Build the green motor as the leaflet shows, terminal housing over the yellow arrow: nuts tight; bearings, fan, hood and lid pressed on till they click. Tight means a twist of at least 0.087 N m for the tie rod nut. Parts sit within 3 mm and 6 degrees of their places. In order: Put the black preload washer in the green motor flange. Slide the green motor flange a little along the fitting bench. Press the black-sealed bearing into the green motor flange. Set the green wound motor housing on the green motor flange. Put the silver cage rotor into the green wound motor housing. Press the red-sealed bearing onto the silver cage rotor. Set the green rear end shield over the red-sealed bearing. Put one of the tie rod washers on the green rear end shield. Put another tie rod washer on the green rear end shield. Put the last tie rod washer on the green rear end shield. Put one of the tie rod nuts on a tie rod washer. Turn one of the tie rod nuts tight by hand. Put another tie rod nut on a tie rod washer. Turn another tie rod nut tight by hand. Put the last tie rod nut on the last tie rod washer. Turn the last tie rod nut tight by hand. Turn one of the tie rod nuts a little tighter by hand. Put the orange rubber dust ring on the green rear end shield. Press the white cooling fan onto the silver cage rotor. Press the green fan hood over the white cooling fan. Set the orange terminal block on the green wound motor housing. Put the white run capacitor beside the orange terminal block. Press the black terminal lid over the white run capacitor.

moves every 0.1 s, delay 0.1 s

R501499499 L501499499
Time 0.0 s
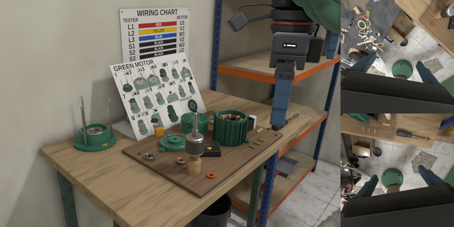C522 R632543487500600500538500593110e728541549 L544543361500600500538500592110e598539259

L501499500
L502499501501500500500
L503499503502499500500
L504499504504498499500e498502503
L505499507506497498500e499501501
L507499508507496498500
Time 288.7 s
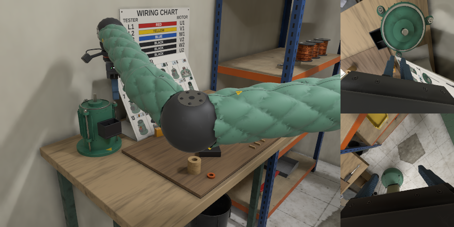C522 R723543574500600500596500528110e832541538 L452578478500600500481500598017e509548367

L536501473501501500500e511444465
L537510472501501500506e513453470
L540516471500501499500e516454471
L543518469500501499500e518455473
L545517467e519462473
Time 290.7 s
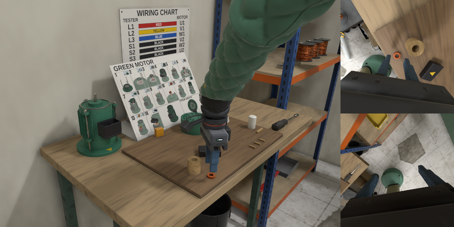C522 R723543574500600500596500528110e832541538 L528613422500600501487500599036e540481322

L501498499
hold
hold
hold
L500499500
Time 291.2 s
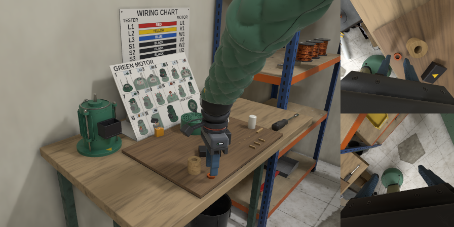C522 R723543574500600500596500528110e832541538 L528614422500600501487499599036e540482322

L500499501
hold
hold
hold
L501504499e497508503
L502510499e494512506
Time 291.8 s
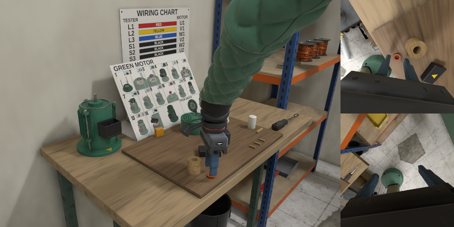C522 R723543574500600500596500528110e832541538 L528614423500600501487500599036e539483322

L502512499499500501500e491512507
L501509500
L501507499
L501502499
hold
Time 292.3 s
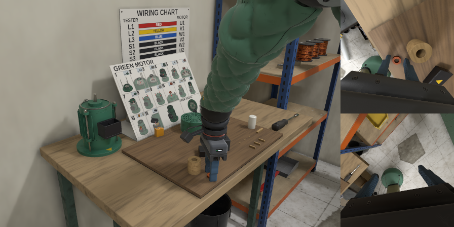C522 R723543574500600500596500528110e831542538 L528620423500600500487500599036e537486324

L501498500500500500482
hold
hold
hold
hold
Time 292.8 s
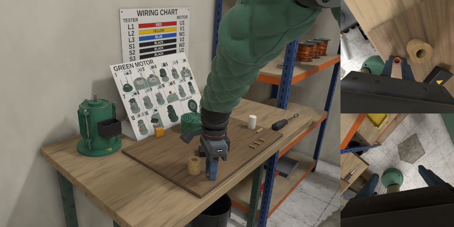C522 R723543574500600500596500528110e831542538 L528620423500600500487500599023e537486324

hold
L500488499
L498476500
L493461504
L486455509
L473459515
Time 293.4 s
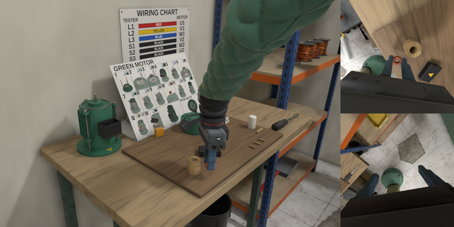C522 R723543574500600500596500528110e832542538 L526609424500600500486500599023e540482322

L461467521
L453474525
L452477526e479522515
L453477526
L454477525
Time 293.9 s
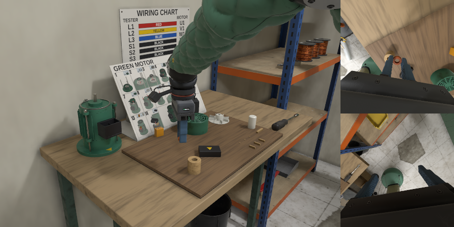C522 R723543574500600500596500528110e831542538 L504595436501600499486501599023e537486324

L454476525
L453476526
L453477526
L453478526
L453477525
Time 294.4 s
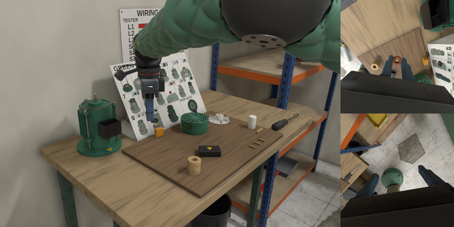C522 R723543574500600500596500528110e832542538 L480583449500600500487501599023e527497333

L454477525
L454476526
L456478525
L463482520
L471486515
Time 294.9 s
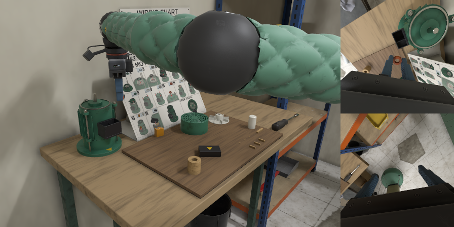C522 R723543574500600500596500528110e832542538 L456572463501600500487500599023e515516348

L475486512
L476488511e486579546
L475492513500500501500e490580556
L474495515e494571564
L475499516e497556566
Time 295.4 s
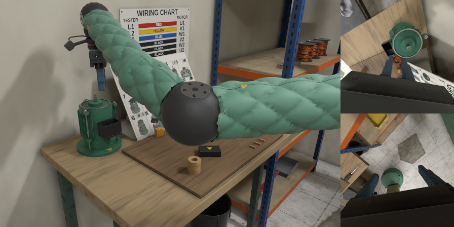C522 R723543574500600500596500528110e832541538 L441567470501600501486499599023e509546366

L481505513e499527545
L488510509e500509524
L495507502e500502510
Le500503508
L501498498
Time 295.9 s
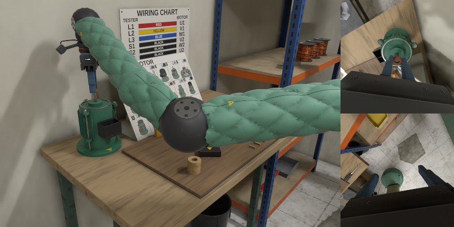C522 R723543574500600500596500528110e832542538 L434571475500600500487500599023e508559382

hold
hold
hold
hold
hold
hold
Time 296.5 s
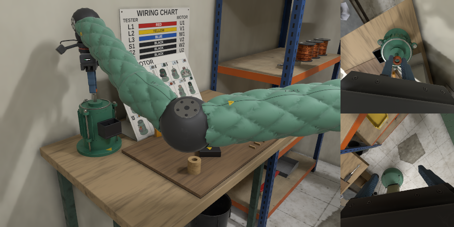C522 R723543574500600500596500528110e832542538 L433571475500600500487500599023e508559381

hold
L502498498
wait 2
L502498498
hold
L502499499
L503502499
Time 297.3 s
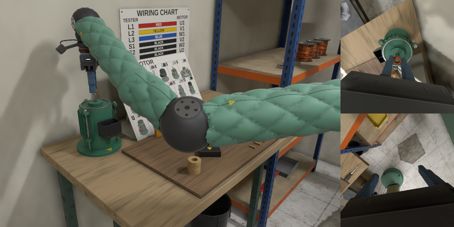C522 R723543574500600500596500528110e832542538 L434571474500600500487500599023e508558381

L503504499e500500503
L502505499e500497501
L502505499e500498502
hold
L501500498
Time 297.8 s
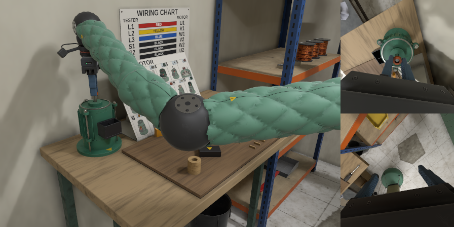C522 R723543574500600500596500528110e832542538 L434574475500600500487500599023e508556378

hold
hold
L502505499
L502511499
L502513498
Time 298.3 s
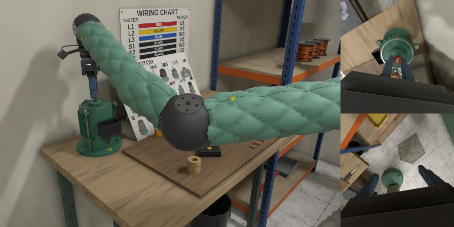C522 R723543574500600500596500528110e832542538 L434576475500600500487500599023e508556378

L502510498
hold
L502501499
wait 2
L501499499500500500514
L501499499500500500511
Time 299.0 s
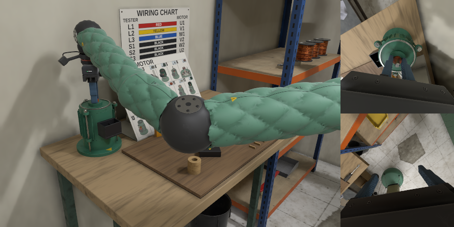C522 R723543574500600500596500528110e832542538 L434580475500600500487500599023e508556376

hold
L502498498
hold
hold
hold
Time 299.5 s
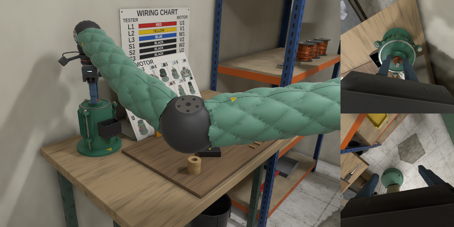C522 R723543574500600500596500528110e832542538 L434580475500600500487500599034e508556376

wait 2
L501498499e500503508
Le499497506
Le499495505
Le499493504
hold
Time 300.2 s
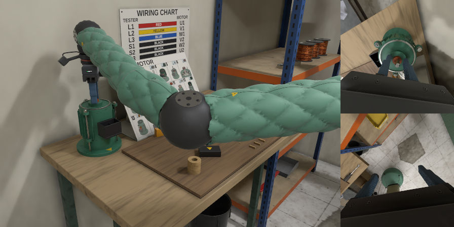C522 R723543574500600500596500528110e832542538 L434580475500600500487500599034e508554375

Le499495505
hold
Le499495505
hold
Le498495507
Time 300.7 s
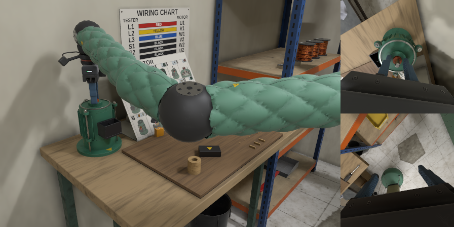C522 R723543574500600500596500528110e832542538 L434580474500600500487500599034e508549374

hold
Le498496507
hold
Le499497505
hold
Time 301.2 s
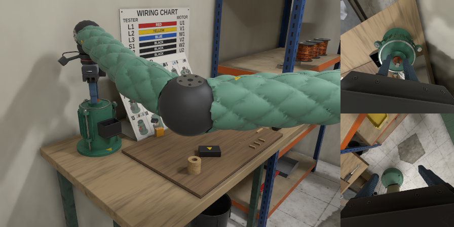C522 R723543574500600500596500528110e832542538 L434580475500600500487500599033e508545373

hold
hold
hold
L502487499
L503475500
L507462502
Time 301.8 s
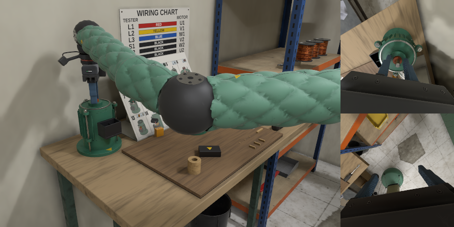C522 R723543574500600500596500528110e832542538 L434579474500600500487500599034e508544373

L515459505
L530475512500499500500
L544497518500498500500
L551513522500498500500
L552516522500498500500
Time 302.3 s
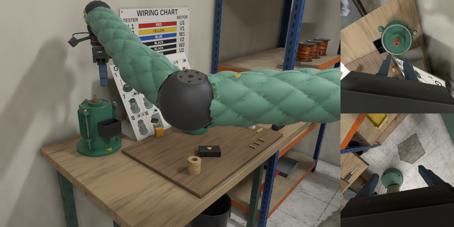C522 R723543574500600500596500528110e832542538 L445567479500600500485500599034e508543373

L553517523500498499500
L554517522500498499500
L553516522501498499500
L553516523501498499500e498505511
L553516523500497500500
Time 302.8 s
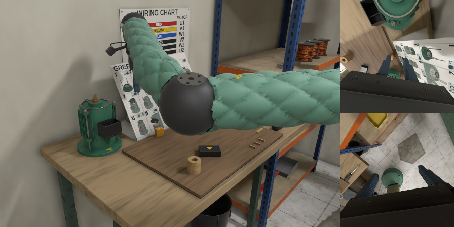C522 R723543574500600500596500528110e832542538 L471576491499600500482500598034e508544372

L551515523
L553517523500498499500
L551515521501498499500
L553516522501498499500
L553516522500498500500
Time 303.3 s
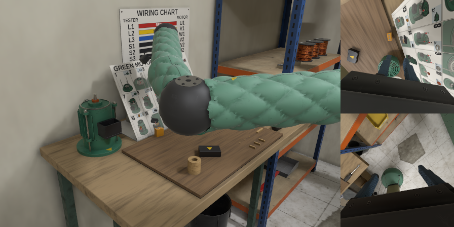C522 R723543574500600500596500528110e832542538 L497585503500600500478500598034e507547377

L552516523500498500500
L551516522500498500500e500514531
L552516522500498499500
L551514522500498500500
L552516522500498500500
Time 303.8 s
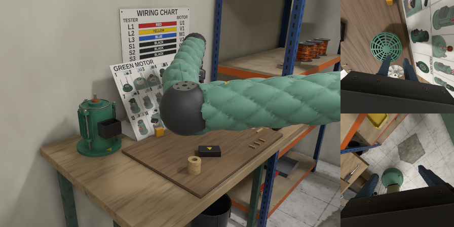C522 R723543574500600500596500528110e832542538 L523594514500600500474500597034e507553389

L551516522501498500500
L550519521501498499500
L543522518500498500500
L529524511e505514524
L515523505
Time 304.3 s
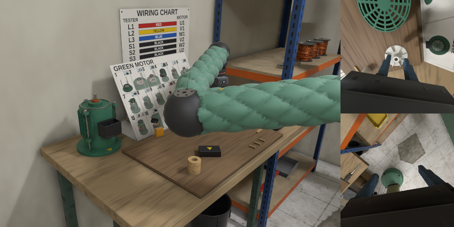C522 R723543574500600500596500528110e832541538 L548604526500600500471500596034e509563406

L504513501
L501504499
hold
hold
hold
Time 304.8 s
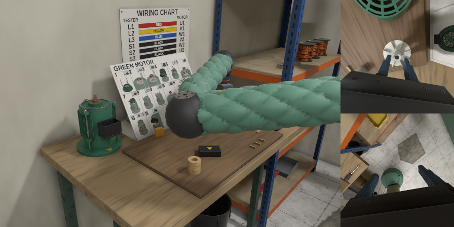C522 R723543574500600500596500528110e832541538 L551611527500600500470500596034e510565408

hold
L500498500
hold
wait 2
L501504499500499500500
L500510499
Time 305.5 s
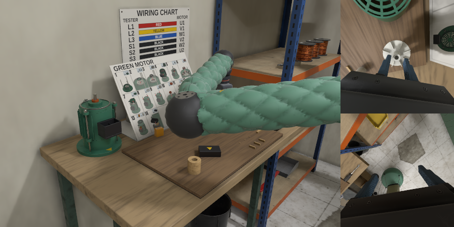C522 R723543574500600500596500528110e832541538 L551611527500600500470500595034e510565408

L500514499
L501512499
L502506499
L501500499
L501498499
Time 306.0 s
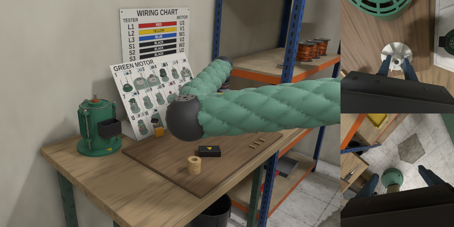C522 R723543574500600500596500528110e832541538 L551616527500600500470500595034e510566407

L501498499501500500466
hold
L501498499500500500500
hold
hold
hold
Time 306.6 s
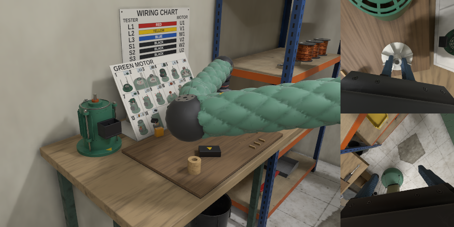C522 R723543574500600500596500528110e832541538 L551616527500600500470500595022e510566407

L499488499
L496477498
L489463494
L481457490
L473456486
L465460483
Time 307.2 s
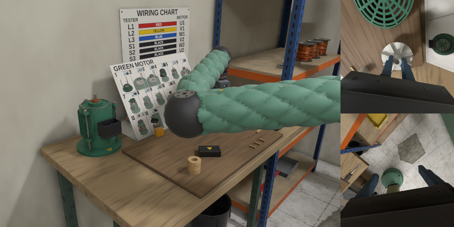C522 R723543574500600500596500528110e832541538 L546604525500600500470500595022e509562404

L458469480
L454476479e497485478
L452479478e498486479
L453479478e499489481
L452480477e499489480
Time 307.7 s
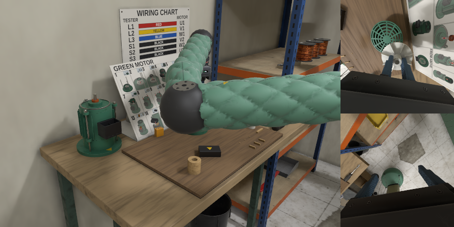C522 R723543574500600500596500528110e832541538 L524589515500600500470500595022e507553391

L451479477
L452479477
L453479478
L452480477
L452479477
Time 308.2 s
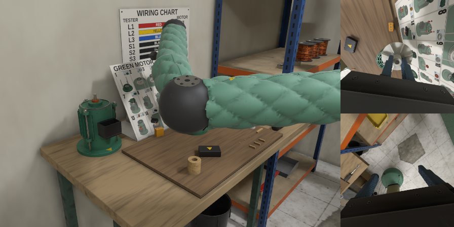C522 R723543574500600500596500528110e832542538 L499580504500600500470500595022e507547379

L452479477
L453479477
L453480478
L451479477
L452479477
